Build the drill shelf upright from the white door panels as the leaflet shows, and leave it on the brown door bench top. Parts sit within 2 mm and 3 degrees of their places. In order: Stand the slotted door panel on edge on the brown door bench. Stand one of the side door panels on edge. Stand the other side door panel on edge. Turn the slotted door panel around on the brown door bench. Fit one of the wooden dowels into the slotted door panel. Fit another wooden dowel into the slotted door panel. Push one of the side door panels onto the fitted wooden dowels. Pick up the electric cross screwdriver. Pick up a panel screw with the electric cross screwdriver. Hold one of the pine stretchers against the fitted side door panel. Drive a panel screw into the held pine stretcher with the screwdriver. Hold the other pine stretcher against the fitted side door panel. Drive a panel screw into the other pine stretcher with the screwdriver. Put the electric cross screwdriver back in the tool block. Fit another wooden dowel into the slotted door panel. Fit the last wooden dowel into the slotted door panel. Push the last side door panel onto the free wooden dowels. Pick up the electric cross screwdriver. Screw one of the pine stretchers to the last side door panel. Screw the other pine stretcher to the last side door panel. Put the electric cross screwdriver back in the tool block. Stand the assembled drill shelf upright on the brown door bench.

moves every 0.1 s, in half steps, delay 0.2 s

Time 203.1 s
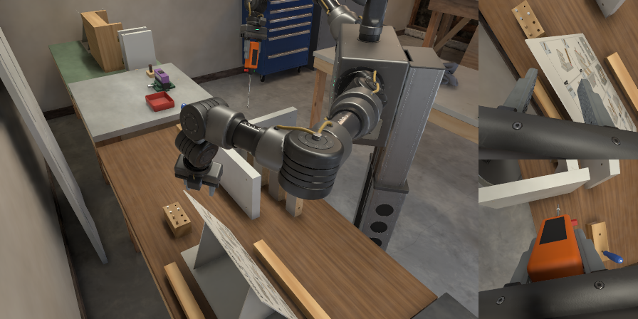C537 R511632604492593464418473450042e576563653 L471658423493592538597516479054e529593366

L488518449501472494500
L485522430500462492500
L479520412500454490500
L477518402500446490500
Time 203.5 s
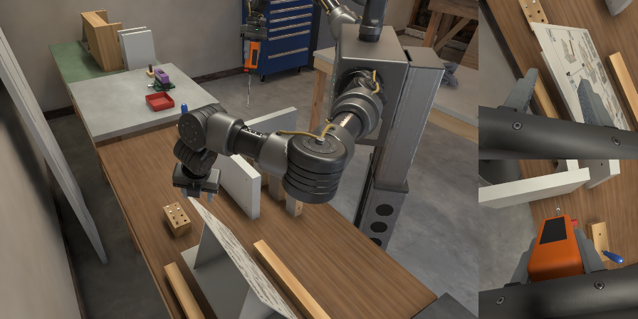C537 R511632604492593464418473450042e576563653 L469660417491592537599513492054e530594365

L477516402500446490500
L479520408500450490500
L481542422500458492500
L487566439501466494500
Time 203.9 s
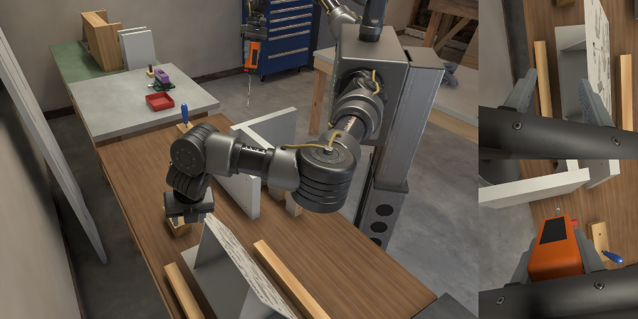C537 R511632604492593464418473450042e577563653 L464664398485593534596505527054e534597362

L490598459499476496500
L493618475500484498500e491520506
L497620484500490498500
L498604488
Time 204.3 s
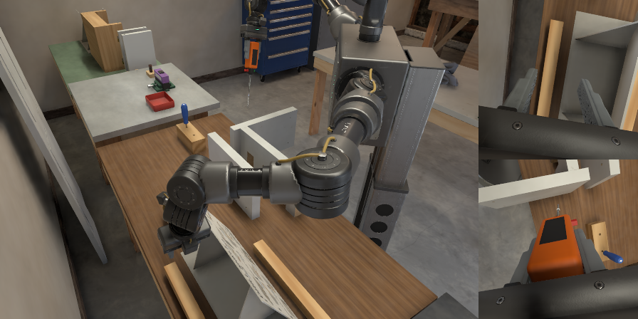C537 R511632604492593464418473450042e577563653 L461679387483594531588501547054e534601362

L499580492498496500500
L499554496
L500526500
hold
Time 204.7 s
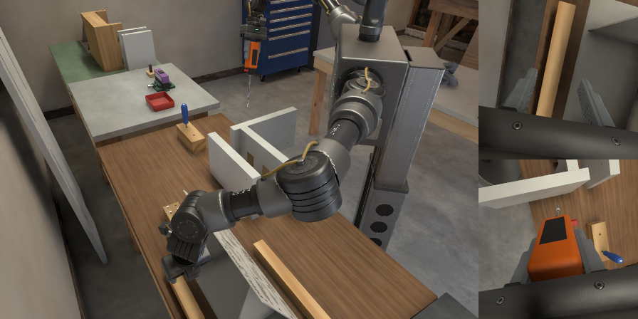C537 R511632604492593464418473450042e577563653 L461699384483594529586500551054e530605364

hold
L500500500
hold
L498506502
L497516505
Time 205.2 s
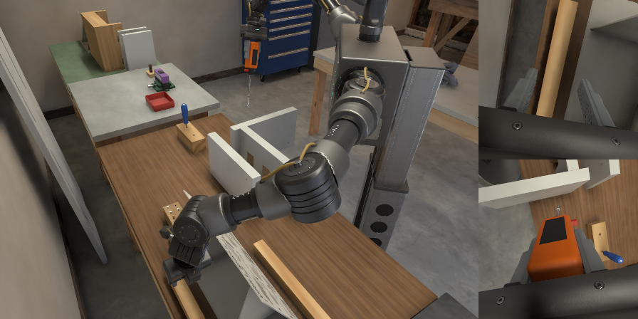C537 R511632604492593464418473450042e577563653 L461701384482594529586500551054e529606365

L494536509
L491556516
L486574523
L482590526
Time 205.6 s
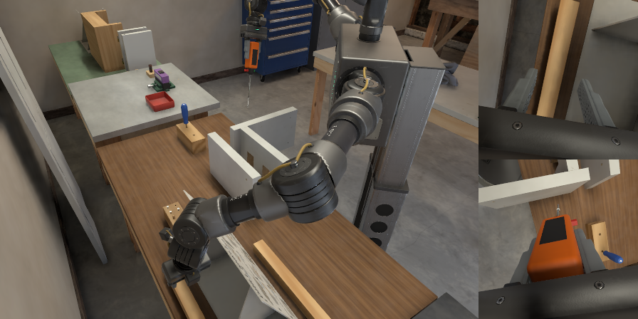C537 R511632604492593464418473450042e576563653 L460704385482594529586500551054e527607366

L481594528
L483590528e455550541
L486574523e464542537
L489558518
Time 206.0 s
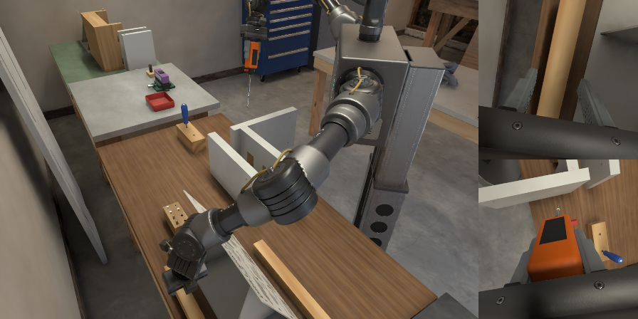C537 R511632604492593464418473450042e577563653 L457721390483594530586500551054e519615372

L494542513
L495526507
L498512502
hold
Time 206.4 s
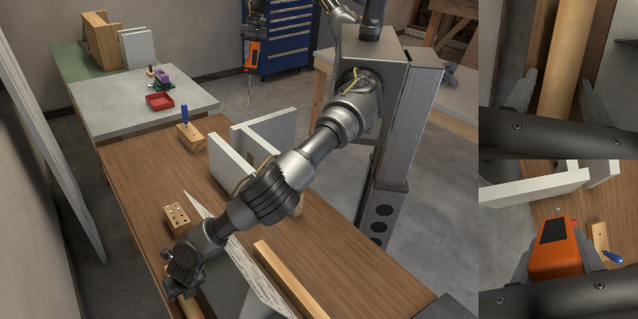C537 R511632604492593464418473450042e577563653 L454734395483594530586500551054e513623379

hold
hold
hold
L500500500500500500460
L500500500500500500460
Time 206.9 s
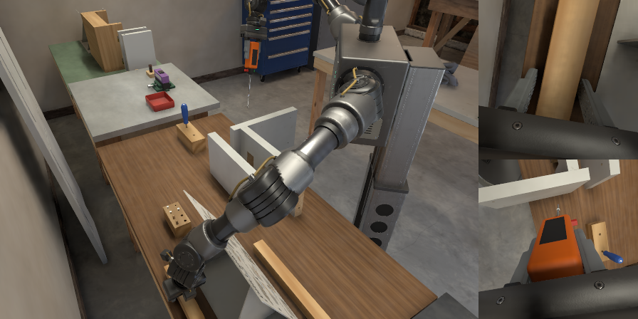C537 R511632604492593464418473450042e577563653 L454735395482594529586500551054e512625380

L500500500500500500460
L500500500500500500460
L500500500500500500490
L500500500500500500490
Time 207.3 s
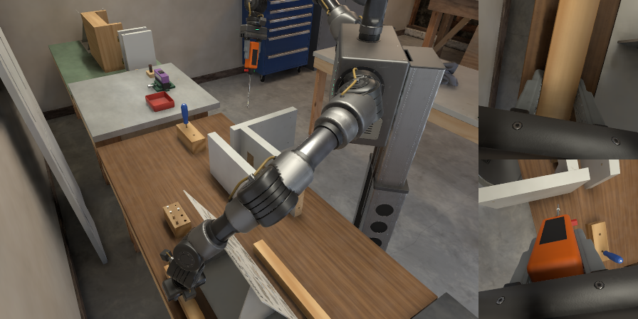C537 R511632604492593464418473450042e577563653 L454736395482594529586500551038e512625380

L500500500500500500490
hold
hold
hold
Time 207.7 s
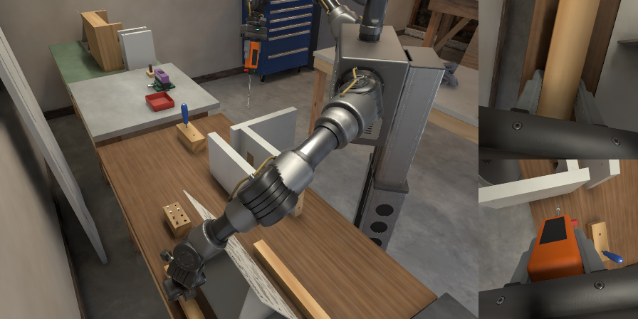C537 R511632604492593464418473450042e576563653 L454736395482594529586500551038e512625380

hold
L500494500
L500486500
L500470500
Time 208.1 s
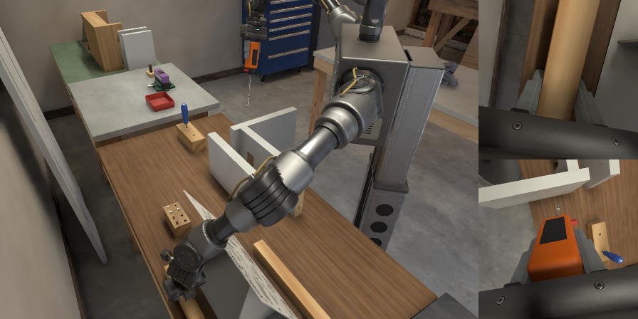C537 R511632604492593464418473450042e576563653 L454735395482594529586500551038e512625380

L502454500
L502436498
L502428500
L502438500
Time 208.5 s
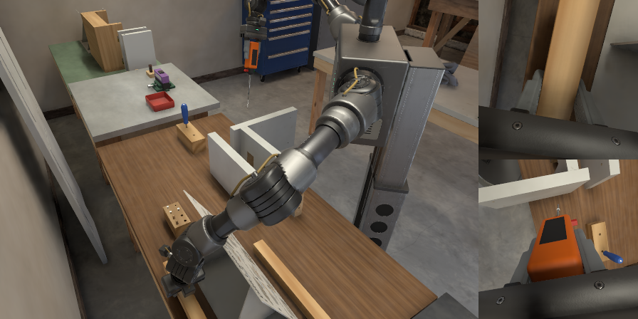C537 R511632604492593464418473450042e576563653 L454729395482594530586500551038e514621378

L502458500
L500478500
hold
hold
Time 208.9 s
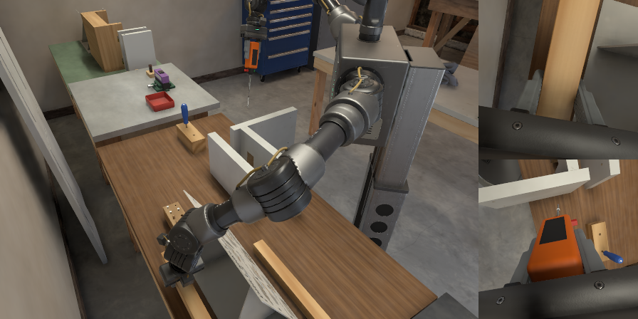C537 R511632604492593464418473450042e576563653 L454718395482594530586500551038e517614373

hold
hold
hold
R506502501495504497500 L500480500
R510506500490508492500 L500460500
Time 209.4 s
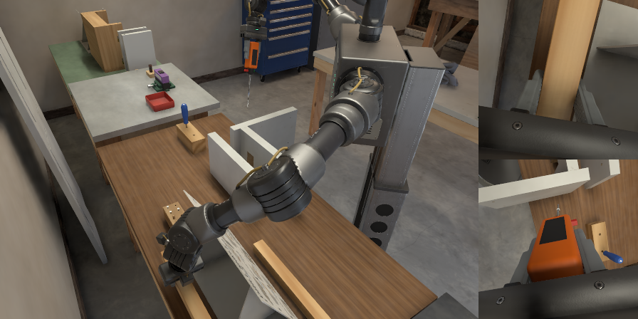C537 R511632604492593464418473450042e577563653 L454718395482594530586500551038e517614373

R518512501485516485500 L500428500
R525518501477522478500 L502402500e523452479
R531524502472526473500 L502378500e528446478
R533526502470530469500 L504364501e531450480
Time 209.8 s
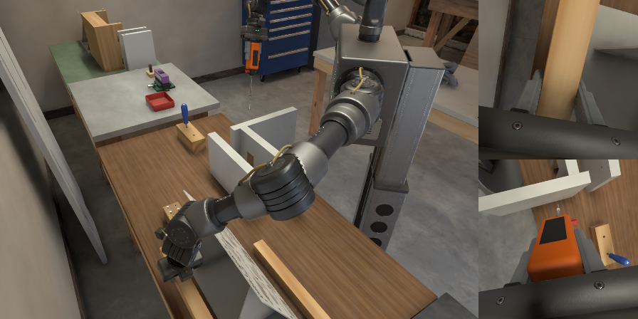C537 R512633604494592460415475454042e577565655 L454713395482594530586500551038e519610371

R533528502467532467500 L503362507500502498500e525454483
R533528502465534466500 L505366513500506498500e517456491
R533528502465534466500 L509388535500512498500e506460499
R531526502467532466500 L516408562500518498500
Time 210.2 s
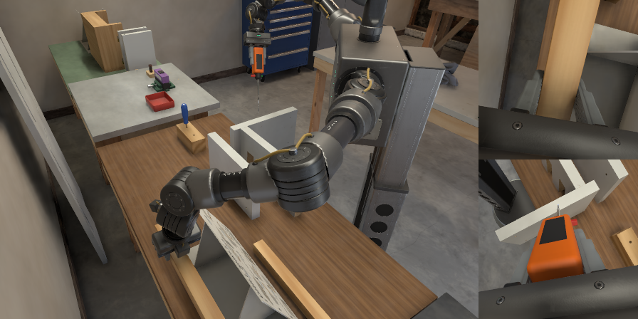C537 R519638604502581441403487479042e581575660 L454685395482594529586501551038e526600367

R531526502467532466500 L522434596500528498500
R529526503467532467500 L529454619500534498500
R529526503465532468500 L531468633500540498500
R527524503467532467500 L534474638500540498500e456472535
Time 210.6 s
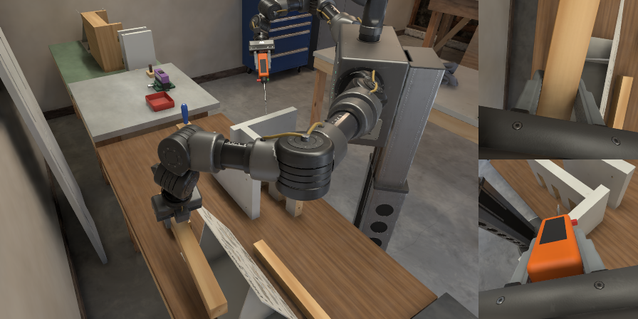C537 R525644604504564423400509503042e589588665 L457667406485594531591500541038e526594367

R525522503470530469500 L535480640500542500500e449468544
R521520504473526475500 L535484642500542500500e443472552
R517514503480520481500 L535492640500542498500e435474563
R511508502487512486500 L535496640500542498500e431476574
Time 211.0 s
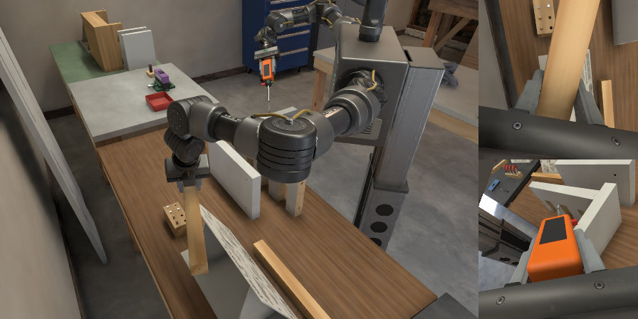C537 R530649604498547412406530518042e599599668 L463662430493594534598500519038e518589374

R506504501493506493500 L535498640500542500500e430476584
L535498640498542500500e430480593
L535498642498542500500e430480605
L537498642500542498500e434482614
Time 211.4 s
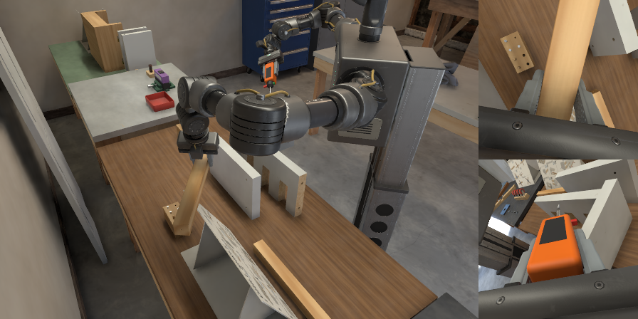C537 R533652605492535407414545524042e605603668 L471660461504594534599500486038e505584388

L534496638500540500500e443484619
L534498638500540500500e449486630
L534498638498540500500e457486640
L534496636498540500500e468488640
